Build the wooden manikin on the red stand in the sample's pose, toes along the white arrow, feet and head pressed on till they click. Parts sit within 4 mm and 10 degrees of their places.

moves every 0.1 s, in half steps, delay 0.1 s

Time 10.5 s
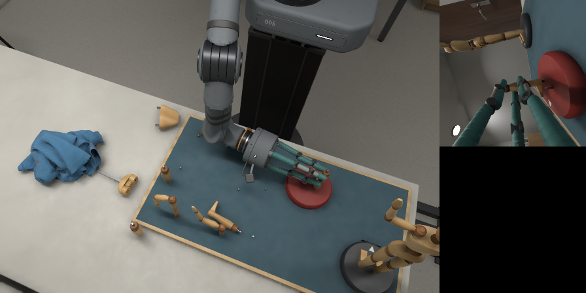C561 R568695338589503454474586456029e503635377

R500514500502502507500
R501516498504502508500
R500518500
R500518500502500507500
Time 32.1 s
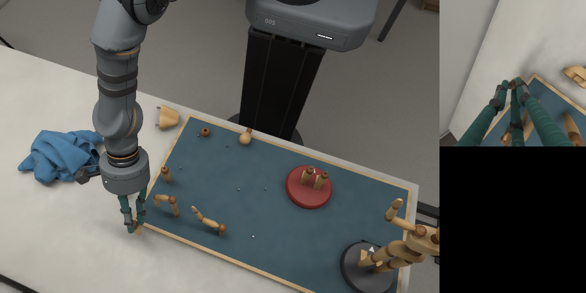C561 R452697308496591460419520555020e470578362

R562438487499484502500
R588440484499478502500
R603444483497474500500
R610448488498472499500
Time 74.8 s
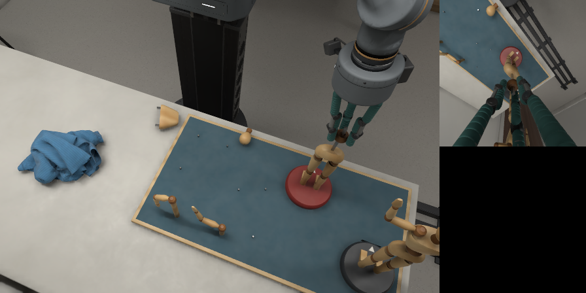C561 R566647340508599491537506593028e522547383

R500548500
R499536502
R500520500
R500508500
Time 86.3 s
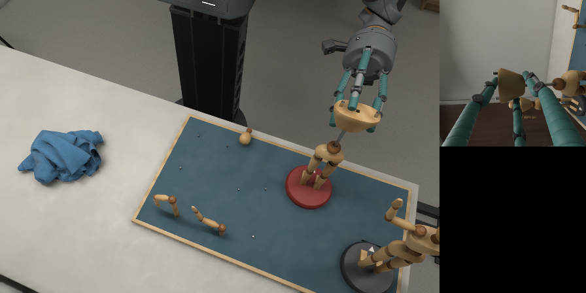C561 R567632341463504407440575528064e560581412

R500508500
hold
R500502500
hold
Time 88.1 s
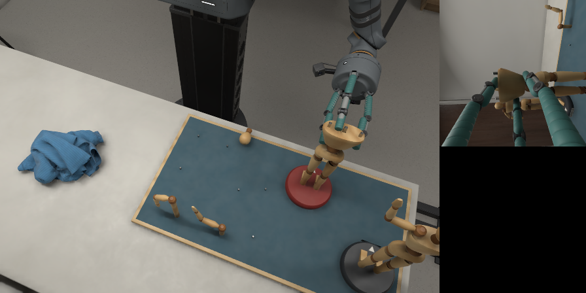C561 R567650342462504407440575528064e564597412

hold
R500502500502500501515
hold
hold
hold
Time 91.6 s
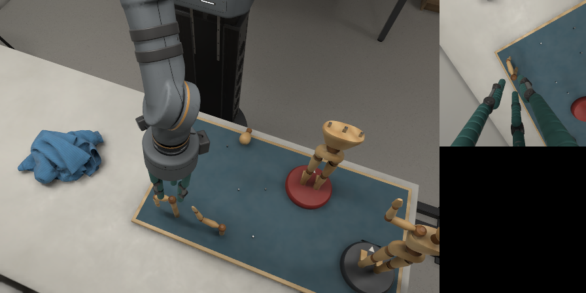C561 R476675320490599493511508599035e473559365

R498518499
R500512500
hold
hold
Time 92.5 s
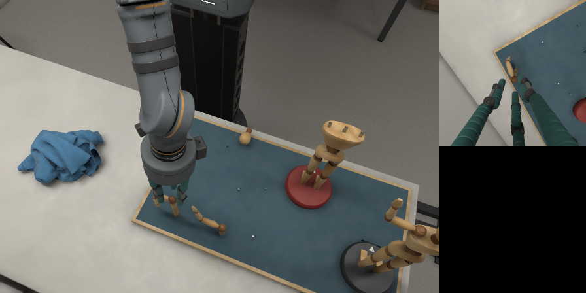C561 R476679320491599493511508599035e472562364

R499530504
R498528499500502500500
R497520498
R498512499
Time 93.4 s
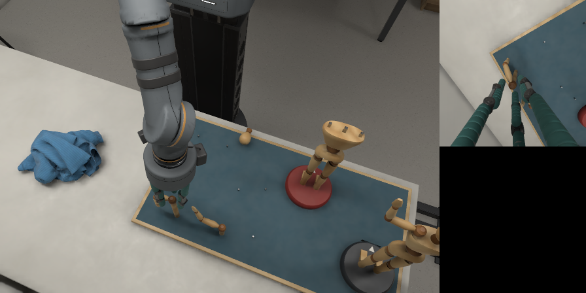C561 R475687320491599494511507599035e472567361

R500502500
hold
hold
hold
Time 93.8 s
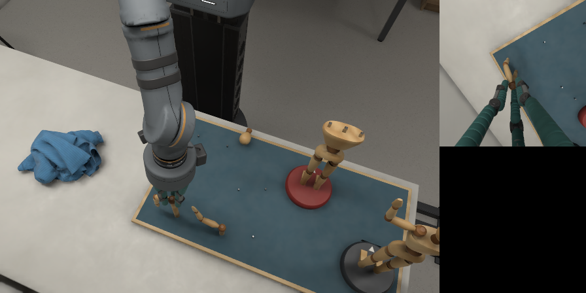C561 R475687320491599494511507599020e472568361

hold
hold
hold
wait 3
R500490500
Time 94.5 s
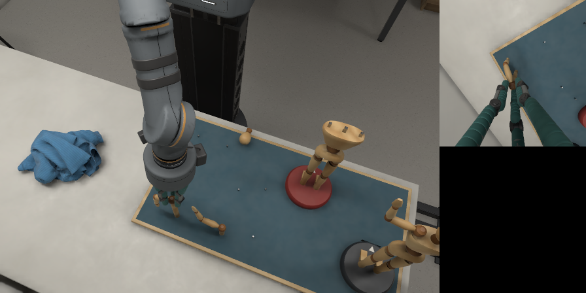C561 R475687320491599494511507599019e472568361

R500478500e495486514
R502464501498508499500
R509450502500520497500
R530436503499544494500
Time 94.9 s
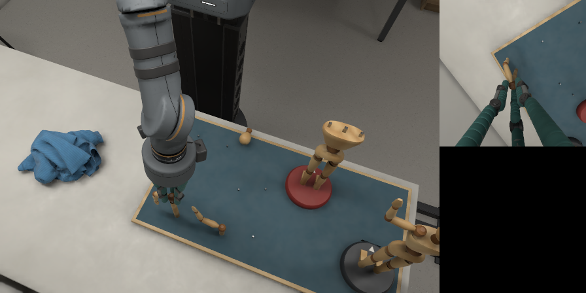C561 R476681320491599493516508598019e472565363

R554428501496566492500
R575426504497578490500
R588426506497580488500
R595430504497578488500
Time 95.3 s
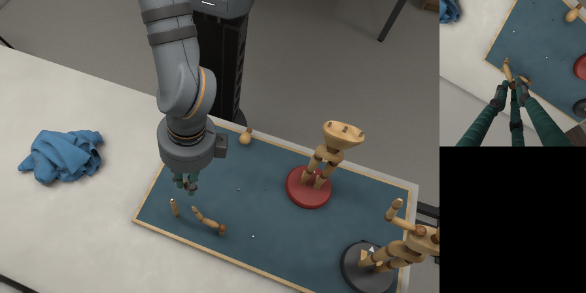C561 R488665321494600494562508578019e476556368

R598432504497578488500
R599436505500578487500
R600440503501578486500
R602442504501578486500
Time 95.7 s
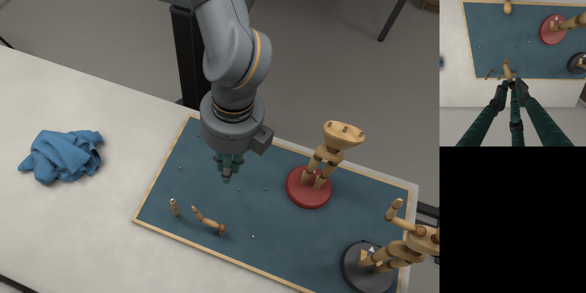C561 R510651322500600494595502530019e485549373

R602444504502578487500
R604446506504578485500
R605448507505580484500
R604452508506580485500
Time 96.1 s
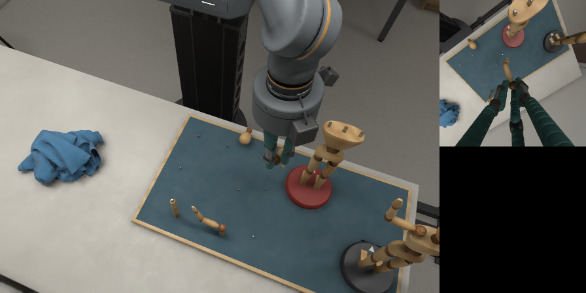C561 R532638324507600494595492471019e496546375

R601456509508580486500e549510502
R600460513511580486500
R598464516512580487500
R593472523516580489500
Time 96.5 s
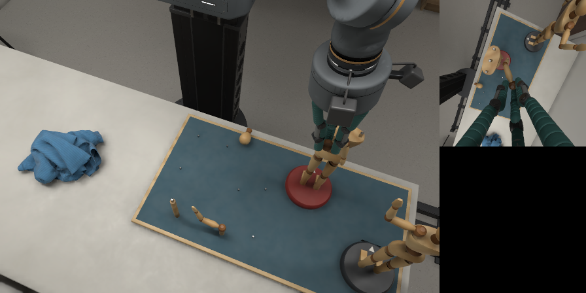C561 R554629326513599495561488421019e507548376

R587480528519580492500
R569494535520574497500
R549508537522564501500
R527516531518546503500
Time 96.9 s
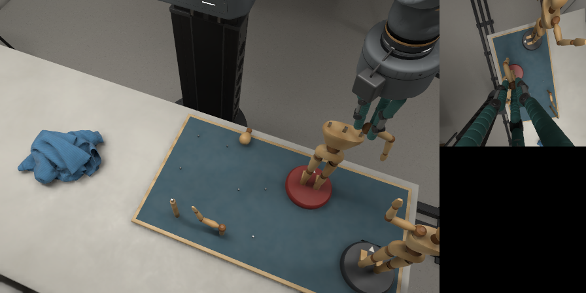C561 R571626333515599501508499400019e519550376

R510524523512528504500
R502524514508514503500
R501522506
R500516500
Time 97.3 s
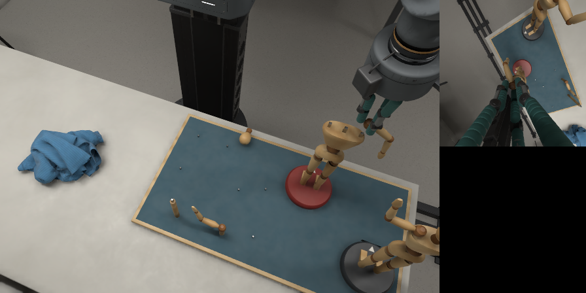C561 R574630338512599506488508401019e524553376

R498512499
hold
hold
hold
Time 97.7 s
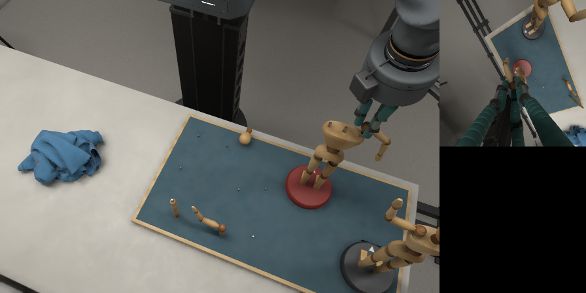C561 R574633337513599506488508401019e524553375

R500502500499500502500
R498506499498498503500
R498508499499498504500
R500508497499498504500
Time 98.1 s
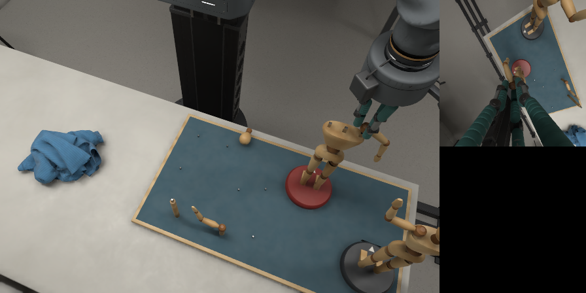C561 R573633337511599505489507401019e524554375

R500506497
R498506499
R497508500
R500508500
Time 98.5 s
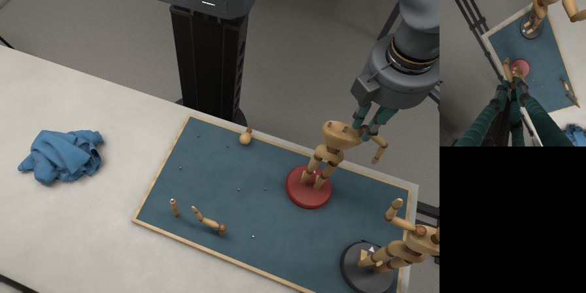C561 R573635337509599505490506401019e525555375

R500510500
R500510500
R500512500
R500512500
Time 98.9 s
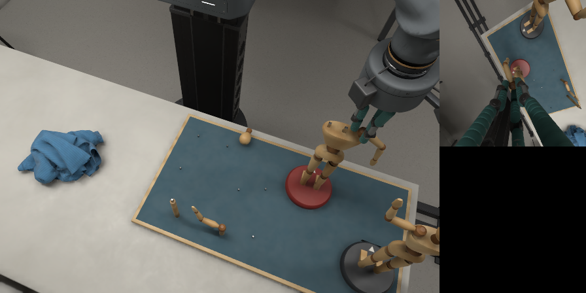C561 R573637337509599505490506401019e525555375

R500510500
R500506500
hold
hold
R500504500500500500510
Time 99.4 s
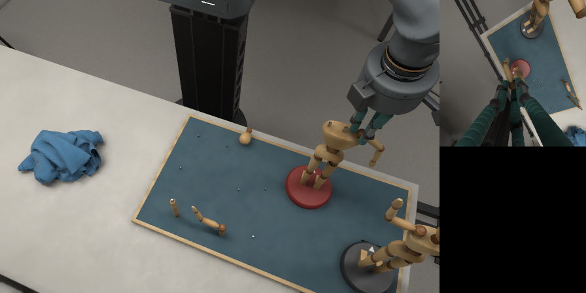C561 R573638337510599505490506401019e525556375

R500504500500500500505
hold
hold
hold
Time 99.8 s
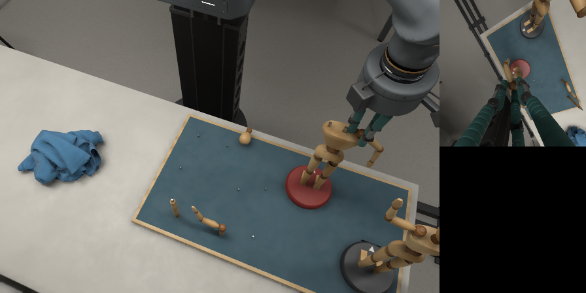C561 R573639337509599505490506401024e525556375

hold
R498490499
R496478499
R496468499500498500500
R491464498498494499500
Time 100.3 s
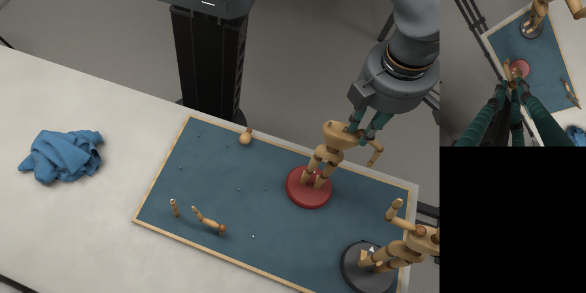C561 R573637337510599505490506401024e525555375

R474472491496486499500
R454488485492476497500
R428514476489466494500
R407536470488460493504
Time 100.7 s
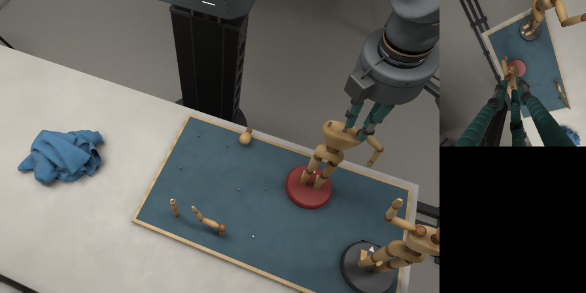C561 R568631335511599503500503400024e520551376

R403550469486460495500
R405560470488460496506
R407566470487462498500
R407570470487464498500
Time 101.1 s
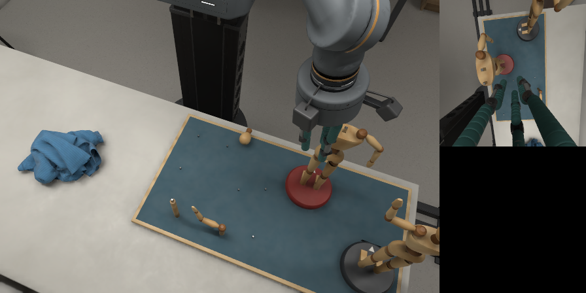C561 R547641328515599497530493405030e503548375

R412570471487466498500
R415572470487466498504
R416576472486466499500
R416580472486466499500e442544481
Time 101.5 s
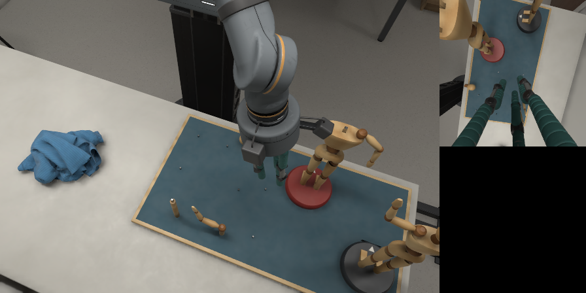C561 R528657322519598492554483418034e490553371

R422580471486466499500e443558479
R425584471486466499500e446560479
R431588473484466501500e451568478
R439592471484468501500
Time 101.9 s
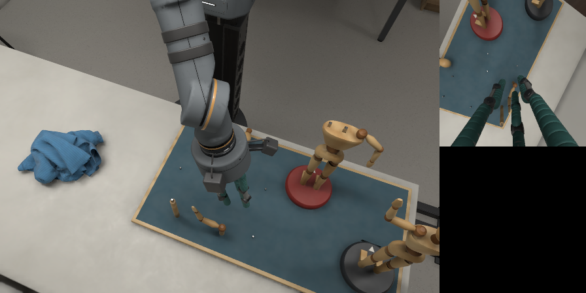C561 R511675316522597487573475437034e478564366

R461578475487474500500
R480564483489480502500
R498544489492488501500
R505530494
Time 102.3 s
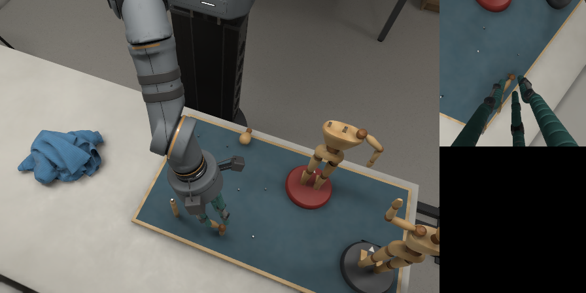C561 R501693310525595483585470455034e471579362

R505516496
R504510498
hold
hold
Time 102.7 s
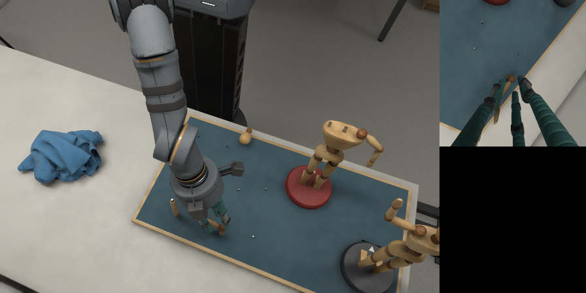C561 R502697309525595482585470457034e472584361

hold
R506514499
R511528498501498498500
R512530497
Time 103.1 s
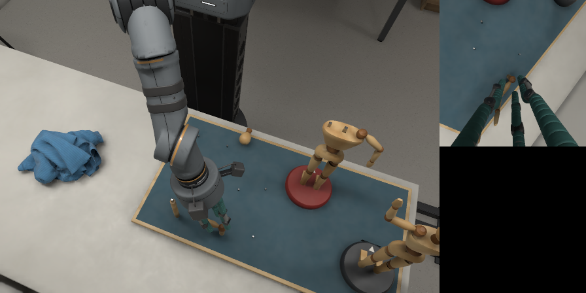C561 R503698310525595482585470457034e472585361

R508526496
R507518498
R503512500
hold
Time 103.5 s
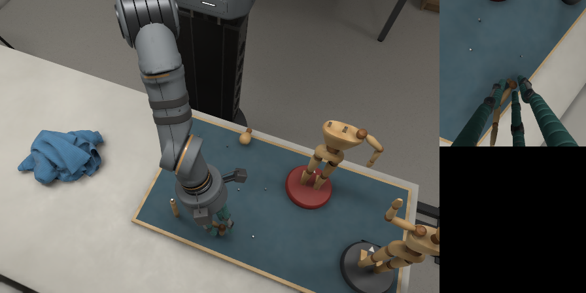C561 R505704309526595483585470458034e474590360

hold
hold
R501500498500500500466
hold
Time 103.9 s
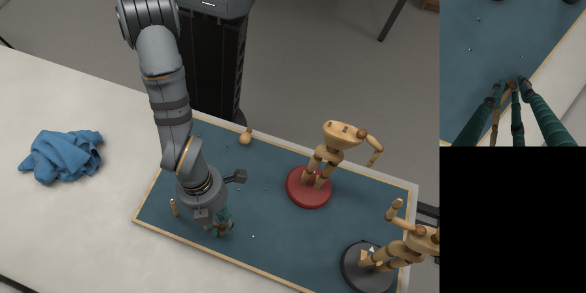C561 R505705309526595483585469458034e474591360

R500502500
hold
hold
hold
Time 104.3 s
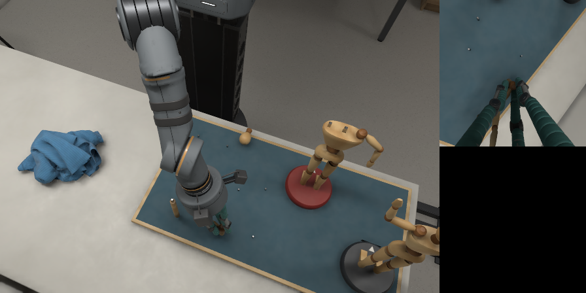C561 R505705309526595483585469458020e474591360

hold
hold
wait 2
R502490501
R502476501
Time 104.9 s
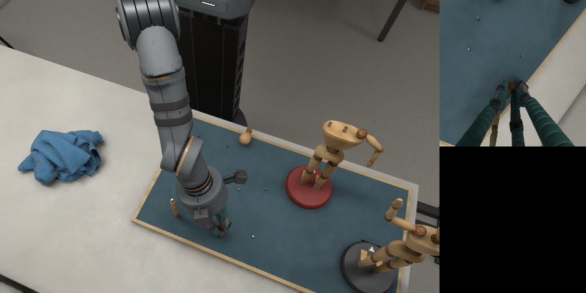C561 R505705309525595483585469458019e474591360

R503458502
R506444505
R519424514
R536408522502500501500
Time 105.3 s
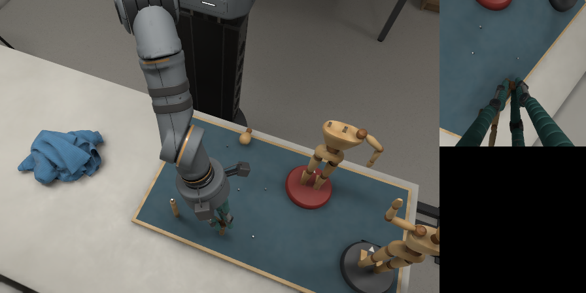C561 R506695310526595482585469458019e474584361

R548402529
R555404534
R558406536502500501500
R561408539
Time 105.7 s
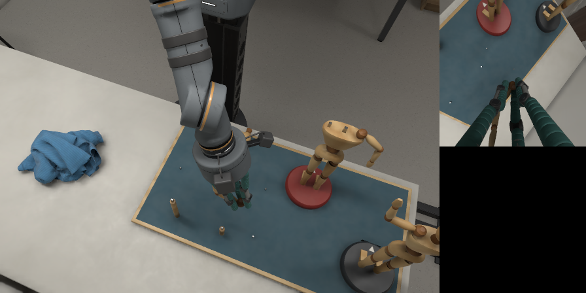C561 R516674316525595482585469458019e479566368

R563410540503500502500
R564412541
R566414542
R567414543502500501500
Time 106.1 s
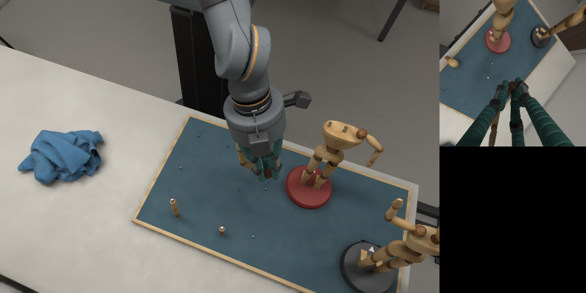C561 R530654325524596483586471457019e486551377

R569418545
R573418545500500503500
R575424547
R575430547502500501500e530484530
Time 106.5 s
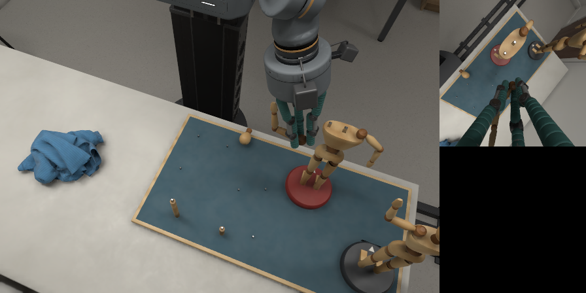C561 R544636335523596483586472457019e491541387

R567450543502500501500
R553472535502502501500
R537498521
R520518510
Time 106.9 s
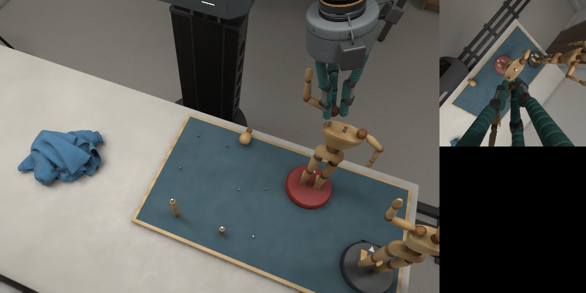C561 R558627343521596483586473456019e498538392

R506526502
R500526500
R498520499
R500512500
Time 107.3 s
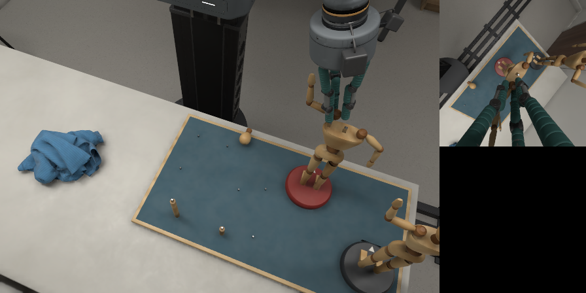C561 R559632344521596484586473456019e501540391

hold
hold
hold
R498502499501500498500
R497506498
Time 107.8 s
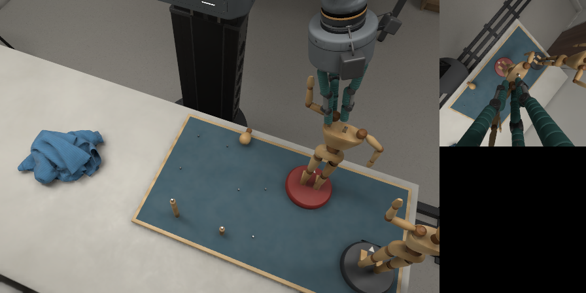C561 R559633344522596483586473456019e501540391

R495506496502500497500
R497506498
R498506499501500498500
R500506500
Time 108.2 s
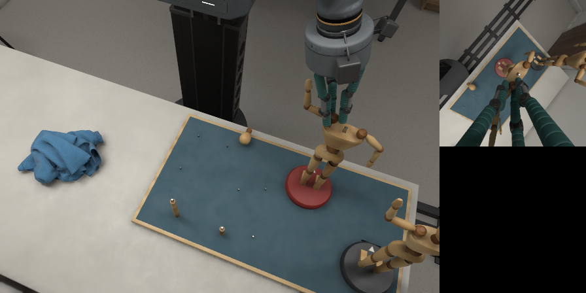C561 R558634344523596485585472456019e500541390

R500506500
R500508500
R500510500
R500512500
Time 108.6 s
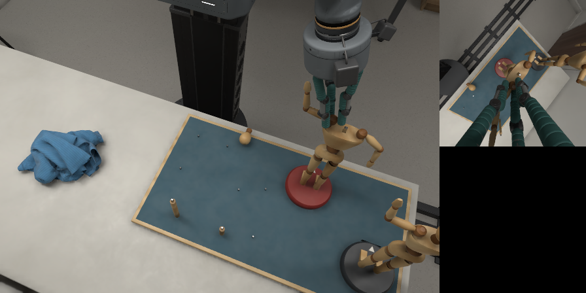C561 R558636343524596485585472456019e500541390

R499514502
R500512500
R500508500
R500504500
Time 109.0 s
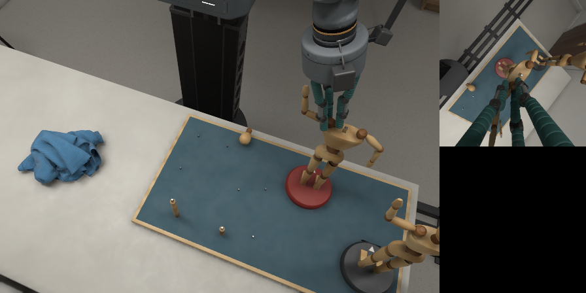C561 R558638343524596485585472456019e500542389

R500502500
hold
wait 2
R500502500500500500510
R500502500500500500505
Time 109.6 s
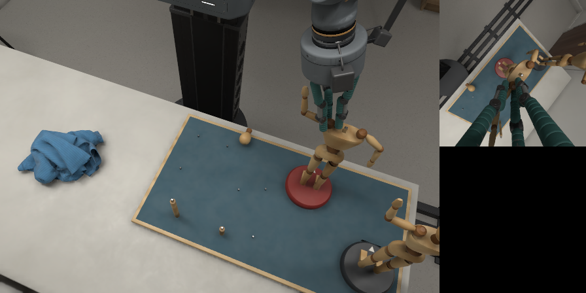C561 R558639344524596485585472456019e500542389

hold
hold
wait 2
R499490502
R495478504
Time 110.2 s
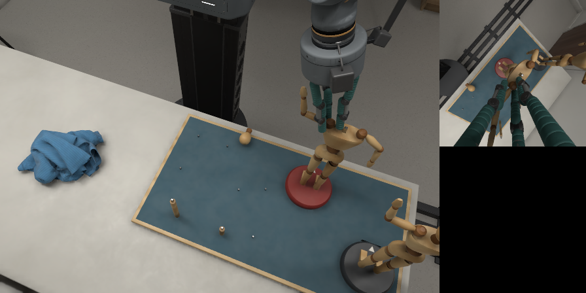C561 R558639344524596485585472456024e500542389

R491466506
R484458501501504498500
R469446484498514493500
R451436465495526486500
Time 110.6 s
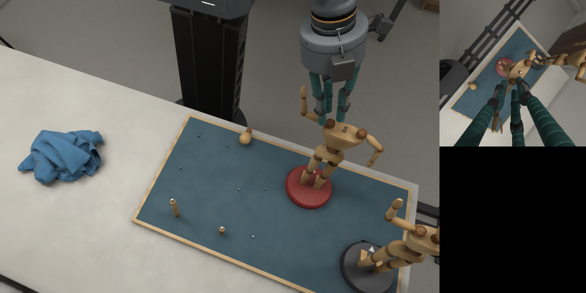C561 R556632344524596485585472455024e497539392

R435444463498536483500
R430464470503540482500
R438494486511540486500
R446522502516542489507
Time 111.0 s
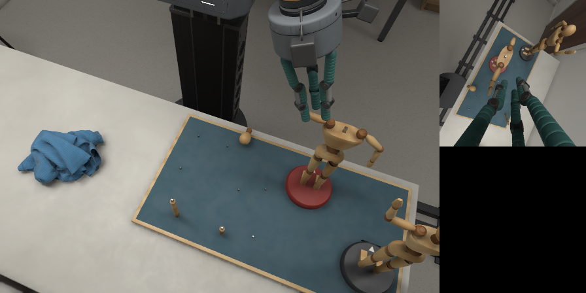C561 R543621337530592477567462436024e484534396

R452554521523544492500
R455582539531546496511
R461598548534544501500
R470604553535542504505
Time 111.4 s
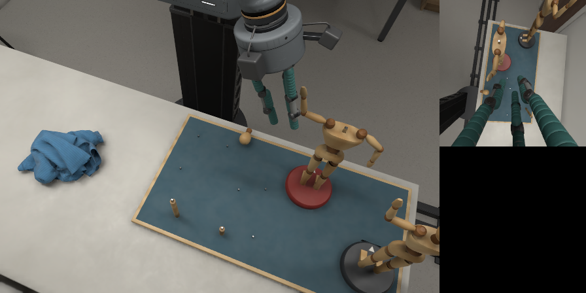C561 R533632341529594483539472412036e479535395

R476606555534538505500
R479608557532536507505
R481606556528534509500e528554463
R482606554527534511500e532558461
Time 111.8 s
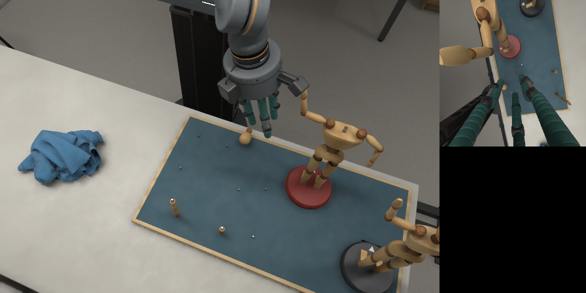C561 R527655353522597500511497401044e485542387

R485606554526532512500
R489608552526532512500
R489608547522532514500
R488606546519532514500
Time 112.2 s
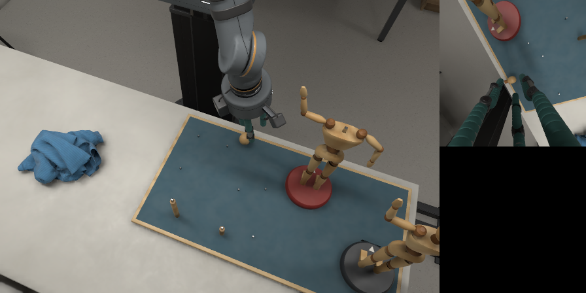C561 R523678365515598515485517403044e493556378

R491596541514528511500
R496584532511522508500
R499560522505514506500
R502538511
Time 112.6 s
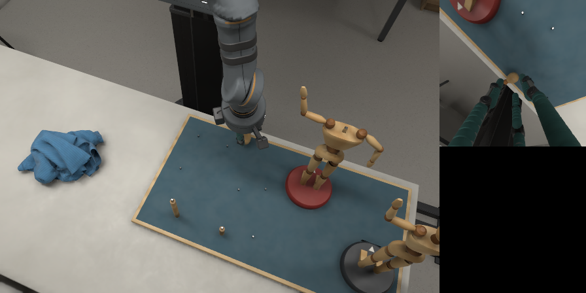C561 R521700374510596525463527411044e501573371

R501520506
R500510503
hold
hold
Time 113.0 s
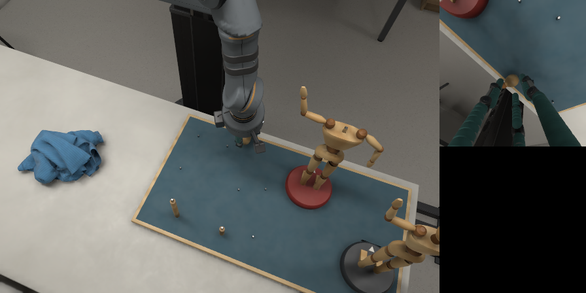C561 R521706376509596525461526412044e502578371

hold
hold
R500510503
R502522507501500498500
R504526508
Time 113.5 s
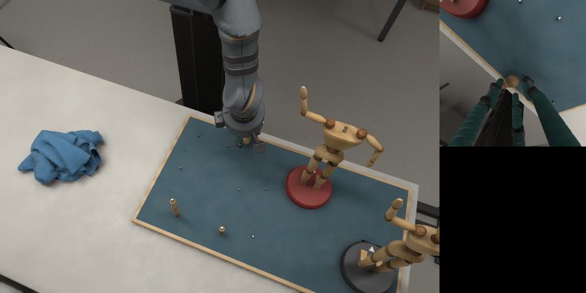C561 R522706376509597524461526412044e503579371

R504524505
R502518504
R500512503
R502506501498500499500
